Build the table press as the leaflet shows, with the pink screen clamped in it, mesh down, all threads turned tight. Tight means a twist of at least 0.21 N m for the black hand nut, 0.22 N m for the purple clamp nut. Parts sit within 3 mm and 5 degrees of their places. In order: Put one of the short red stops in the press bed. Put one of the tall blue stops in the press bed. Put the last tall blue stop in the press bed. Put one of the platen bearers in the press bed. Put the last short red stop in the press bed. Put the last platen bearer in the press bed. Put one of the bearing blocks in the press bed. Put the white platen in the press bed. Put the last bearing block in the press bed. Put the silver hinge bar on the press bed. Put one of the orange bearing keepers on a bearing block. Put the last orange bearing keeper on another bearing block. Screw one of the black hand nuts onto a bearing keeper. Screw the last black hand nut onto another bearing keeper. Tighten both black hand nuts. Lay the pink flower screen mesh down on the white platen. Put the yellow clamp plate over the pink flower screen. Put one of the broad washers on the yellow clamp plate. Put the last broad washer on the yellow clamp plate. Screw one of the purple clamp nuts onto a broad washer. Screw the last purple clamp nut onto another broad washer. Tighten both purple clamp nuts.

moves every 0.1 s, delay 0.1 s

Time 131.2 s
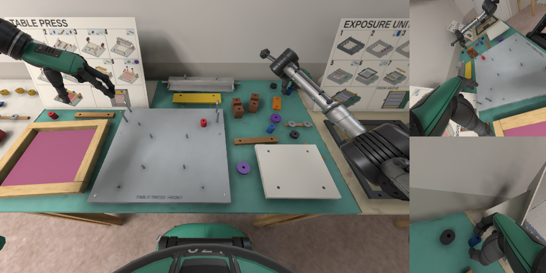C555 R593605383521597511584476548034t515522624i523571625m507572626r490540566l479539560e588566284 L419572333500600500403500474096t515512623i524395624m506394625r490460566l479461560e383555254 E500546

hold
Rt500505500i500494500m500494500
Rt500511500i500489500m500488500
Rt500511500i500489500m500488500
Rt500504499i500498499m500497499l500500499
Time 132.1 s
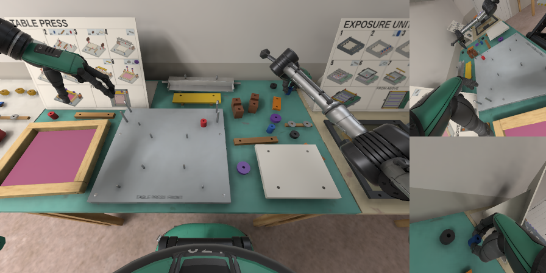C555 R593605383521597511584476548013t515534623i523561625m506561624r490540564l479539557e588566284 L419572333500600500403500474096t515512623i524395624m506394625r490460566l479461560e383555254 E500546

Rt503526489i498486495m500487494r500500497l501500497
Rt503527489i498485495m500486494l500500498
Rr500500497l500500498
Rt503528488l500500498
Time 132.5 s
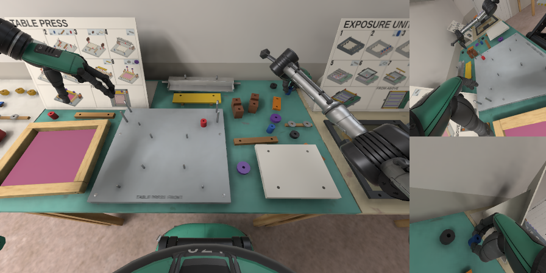C555 R593605383521597511584476548012t515534623i524560625m507561624r490540561l479540555e588566284 L419572333500600500403500474096t515512623i524395624m506394625r490460566l479461560e383555254 E500546

Rt503527489i497486495m499487494r500501497l500501498
Rt502524490i497488495m499488495l500501498
Rt502522491m499489495r500501498
Rt502521492i498489496m499490496l500501499
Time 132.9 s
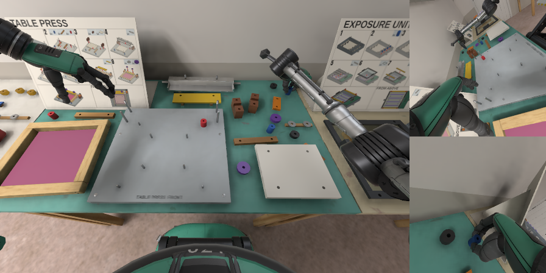C555 R593605383521597511584476548012t515534623i523561625m506561625r490541558l479541552e588566284 L419572333500600500403500474096t515512623i524395624m506394625r490460566l479461560e383555254 E500546

R498492498499498500500t502520492r499501499l500501499
R494478494498494500500
R487473486496487501500r500501499e522495489
R477481476494478502500r500501499
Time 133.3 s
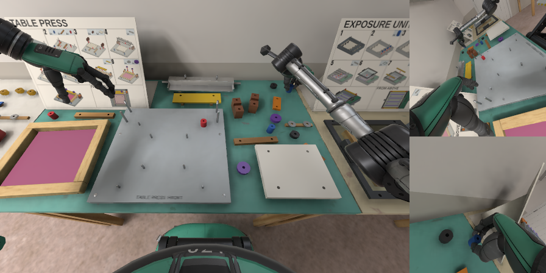C555 R590598381520597511580478556012t515534623i524561625m505561625r490542557l478542551e592565282 L419572333500600500403500474096t515512623i524395624m506394625r490460566l479461560e383555254 E500546

R470491469493472502500
R468495467493470502500
R468495467493469502500t502521492i498488496
R468495468493469503500
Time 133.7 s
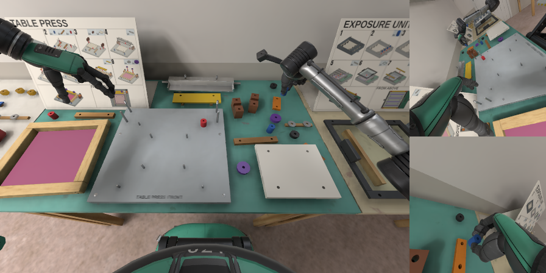C555 R578594368514599508550486585012t515534623i524561625m505561625r490542556l478542551e604566272 L419572333500600500403500474096t515512623i524395624m506394625r490460566l479461560e383555255 E500546

R467495468494469503500
R468495468495469503500e520491481
R468495467495469504500
R468495467495469504500
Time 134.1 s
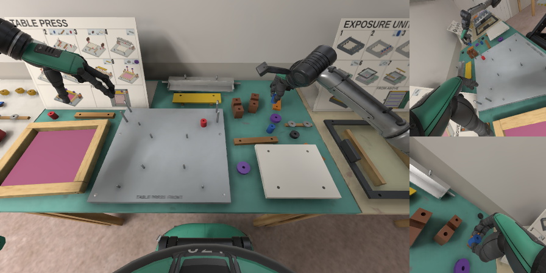C555 R564592354507600506508494599012t515534623i524560625m505561625r490542556l478542551e613563263 L419572333500600500403500474096t515512623i524395624m506394625r490460566l479461560e383555255 E500546

R468495468496469504500
R468495468497469504500t502520493
R468495468497469505500
R467494468497470505500
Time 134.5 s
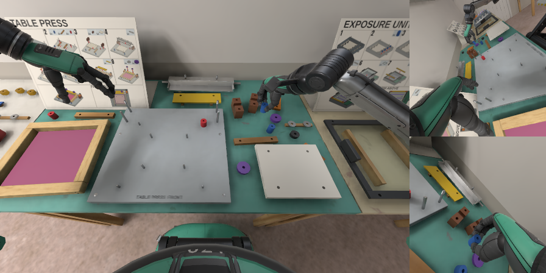C555 R550590341501600503465498594012t515533624i524560625m505560625r490542556l478542551e617560258 L419572333500600500403500474096t515512623i524395624m506394625r490460566l479461560e383555255 E500546

R468494469498470505500
R468494469499469506500t502520493i497490496m501492497
R468495468500469506500
R468495468500469506500
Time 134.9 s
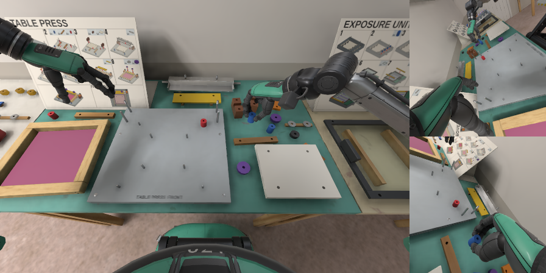C555 R537588328493600500429495570012t514533624i523560625m506561625r490542556l478542551e618559256 L419572333500600500403500474096t515512623i524395624m506394625r490460566l479461560e383555254 E500546

R467495468500469506500t502519493
R468494469501469506500
R468494469502469506500
R468495469502469506500t502520493
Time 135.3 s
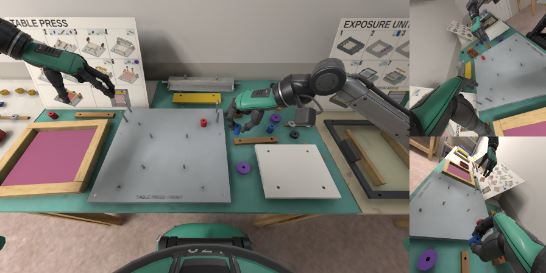C555 R523586314486599498406488532012t514533624i523560625m506561625r490542556l478542551e615563259 L419572333500600500403500474096t515512623i524395624m506394625r490460566l479461560e383555254 E500546

R467495468502470506500
R467495469503470507500
R470495471503472507500
R475496476503477506500
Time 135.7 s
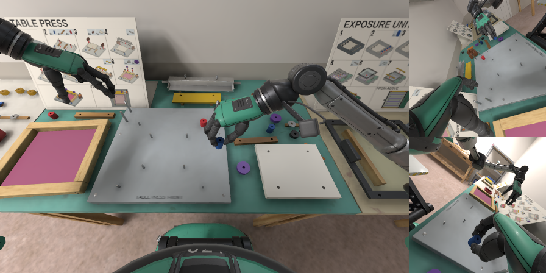C555 R509584301479598495403479489013t514533624i523560625m506561625r490542556l478542551e607569265 L419572333500600500403500474096t515512623i524395624m506394625r490460566l479461560e383555254 E500546

R484497483502484504500
R493498492
R498499498
hold
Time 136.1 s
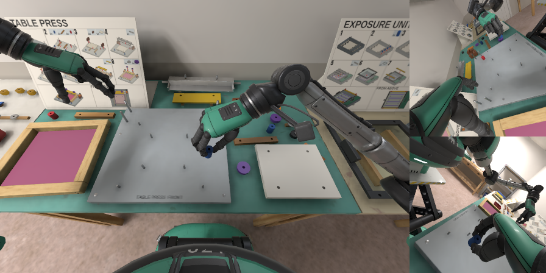C555 R505583297477597493406476475013t514533624i523560625m506561625r490542556l478542551e604571268 L419572333500600500403500474096t515512623i524395624m506394625r490460566l479461560e383555255 E500546

hold
B499502500
B498507500
B496516500
B493524500
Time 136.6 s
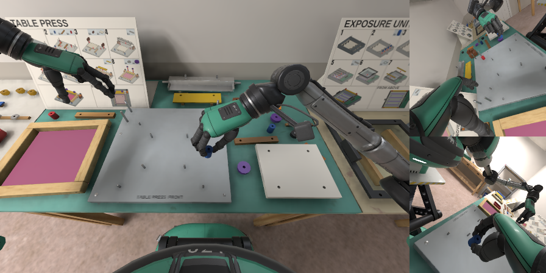C555 R505583297476597493406475476013t514533624i523560625m506561625r490542556l478542551e602571267 L419571333500600500403500474096t515512623i524395624m506394625r490460566l479461560e381555254 E500546

B490532500
B489538500
B487543499
B486547499
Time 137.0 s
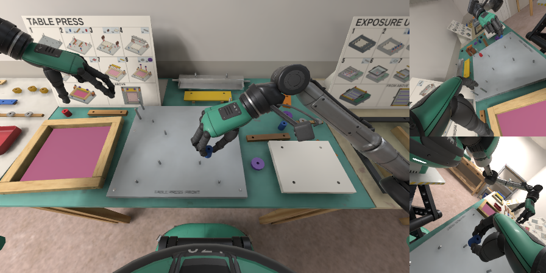C555 R505583297477597493406476476013t514533624i523560625m506561625r490542556l478542551e601571267 L419571333500600500403500474096t515512623i524395624m506394625r490460566l479461560e381555254 E500546

B485550499
B485551500
B485550500
B486548500
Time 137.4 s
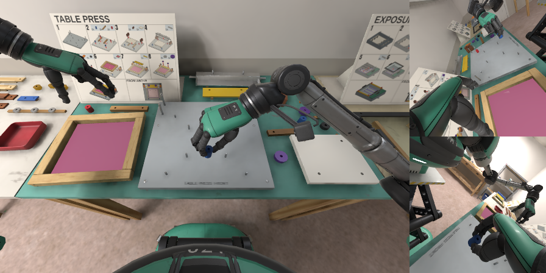C555 R505583297477597493406476476013t514533624i523560625m506561625r490542556l478542551e601571267 L419572333500600500403500474096t515512623i524395624m506394625r490460566l479461560e381555254 E500546

B487545499
B488540499
B490533500
B492526500
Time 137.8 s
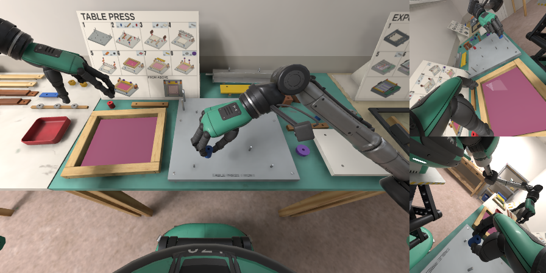C555 R505583297477597493406476476013t514533624i523560625m506561625r490542556l478542551e603571267 L419572333500600500403500474096t515512623i524395624m506394625r490460566l479461560e382555254 E500546

B495518500
Rt503520492 B497510500
hold
hold
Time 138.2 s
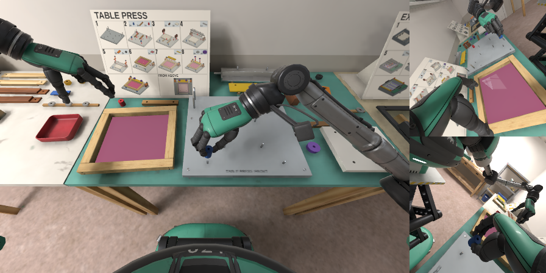C555 R505583297477597493406476476012t515533624i523560625m506561625r490542556l478542551e604571268 L419572333500600500403500474096t515512623i524395624m506394625r490460566l479461560e384555254 E500546

hold
Rt503522492i498488496m499491496
Rt503523491m499490495
hold
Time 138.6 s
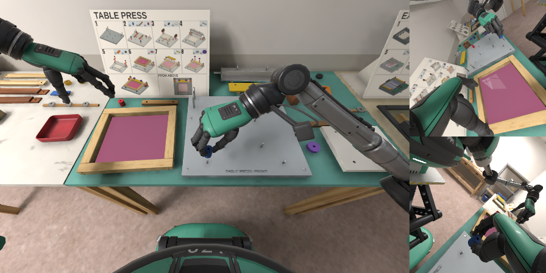C555 R505583297477597493406476476012t515533623i523561625m506561625r490542556l478542551e604571268 L419572333500600500403500474096t515512623i524395624m506394625r490460566l479461560e383555254 E500546

Ri498487495
hold
hold
hold
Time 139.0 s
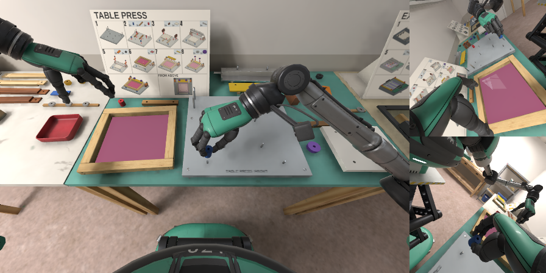C555 R505583297477597493406476476012t515533623i523560625m506560625r490542556l478542551e604571267 L419572333500600500403500474096t515512623i524395624m506394625r490460566l479461560e383555254 E500546

R500510500
R500520500
R500524501
R500521501
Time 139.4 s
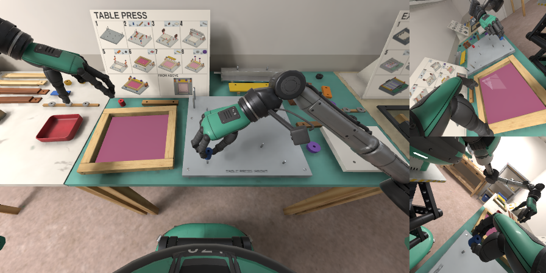C555 R505588297477597493406476475012t515533623i523560625m506560625r490542556l478542551e604573265 L419572333500600500403500474096t515512623i524395624m506394625r490460566l479461560e383555255 E500546

R499513500t503522491m500491496
hold
R500500500
hold
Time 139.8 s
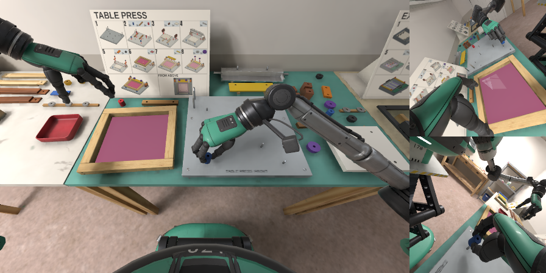C555 R505593297477597493406476476012t515533623i523560625m506560625r490542556l478542551e604574264 L419572333500600500403500474096t515512623i524395624m506394625r490460566l479461560e383555255 E500546

hold
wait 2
R499503502500500494500
R499507504500500490500
R498508504500500492500
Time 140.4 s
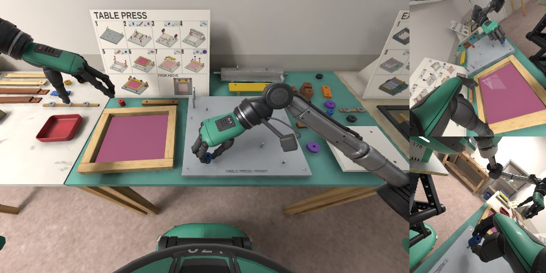C555 R505595298484598493405482476012t515533623i523560625m506560625r490542556l478542551e602573267 L419572333500600500403500474096t515512623i524395624m506394625r490460566l479461560e383555255 E500546

R499507501
R500506500
R501505499500500500500
hold
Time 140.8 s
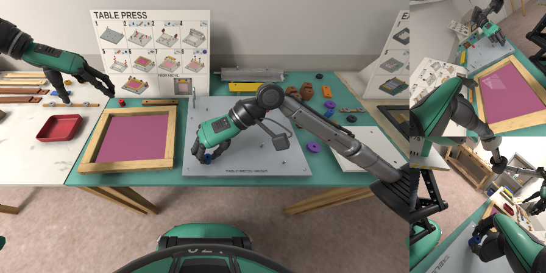C555 R505597298487599493404485476012t515533623i523560625m506560625r490542556l478542551e601574268 L419572333500600500403500474096t515512623i524395624m506394625r490460566l479461560e383555255 E500546

R500501500
hold
hold
hold
R500504500
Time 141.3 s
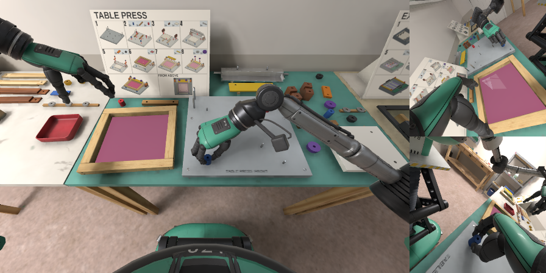C555 R505598298487599493404485476012t515533623i523560625m506560625r490542556l478542551e601574267 L419572333500600500403500474096t515512623i524395624m506394625r490460566l479461560e383555255 E500546

R500508500
R500507500
hold
hold
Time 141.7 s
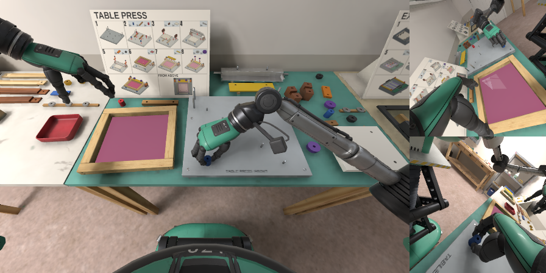C555 R505600299486599493404485476014t515532624i524561625m505561625r490542556l478542551e601574267 L419572333500600500403500474096t515512623i524395624m506394625r490460566l479461560e383555255 E500546

Rt501512497i499493498m500496499
Rt500499500i500499500m500499500
Ri500501500m500501500
Rt500499500i500502500m500502500
Rt500499500i500502500m500502500
R500501499t500498500i500503500m500503500
Rt500491500i500509500m500510500r500500503l500499501
Rt500490500i500510500m501511500r500499504l501498505
